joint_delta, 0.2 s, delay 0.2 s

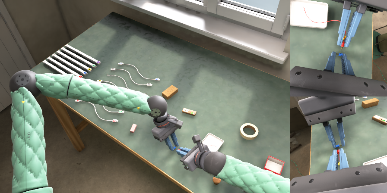R joints 121 45 -124 131 -101 14 24, 625 7 33, 26 78 -57, 95 -32 0, 7. L joints 120 40 -118 117 -54 55 -49, 642 49 21, -14 -40 -91, -95 32 0, 19. Torso joints 443. Camera 87 -253 1071, 53 39 -75, 49 -86 -10

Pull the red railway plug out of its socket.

R492489516490579545432493 L500500500500500500500481
